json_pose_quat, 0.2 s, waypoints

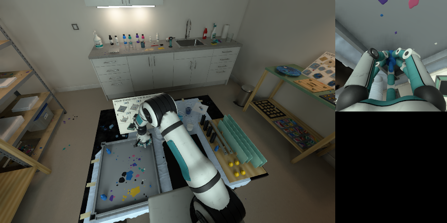R 590 217 38, 1 -1 -100, 100 1 1, 18, tips 0 -17 147, 16 -5 146, 10 14 147, -10 14 147, -16 -5 147. Base. Camera 22 170 914, 70 -16 -70, -23 -97 0
{"arm": {"position": [0.590, 0.217, 0.038], "rotation": [0.006, 0.705, 0.709, -0.002], "gripper": 0.018, "thumb": [0.000, -0.017, 0.147], "index": [0.016, -0.005, 0.146], "middle": [0.010, 0.014, 0.147], "ring": [-0.010, 0.014, 0.147], "little": [-0.016, -0.005, 0.147]}, "base": [0.000, 0.000, 0.000]}

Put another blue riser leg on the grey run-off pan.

{"arm": {"rotation": [0.000, 0.709, 0.706, -0.001], "gripper": 0.003, "thumb": [0.002, -0.001, 0.138], "index": [-0.007, 0.001, 0.133], "middle": [-0.003, -0.005, 0.133], "ring": [0.003, -0.005, 0.133], "little": [0.006, 0.002, 0.133]}}
